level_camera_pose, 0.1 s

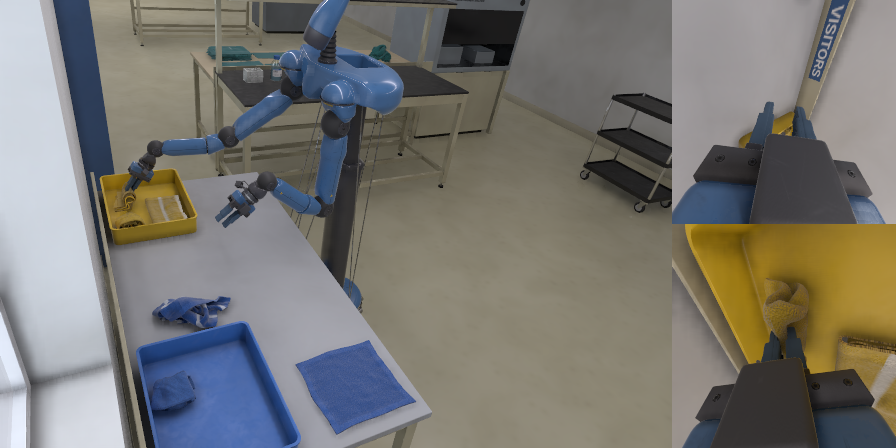R -803 1153 1939, -51 82 -26, 73 57 37, 11. L -317 1027 1559, -69 64 -34, -57 -77 -29, 30. Base. Camera 2045, 6 54 84, 99 -11 0
R299788735449582474573557537011 L421757640431564466443423471030 B500500500

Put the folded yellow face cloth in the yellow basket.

R299789735450582474574557537007
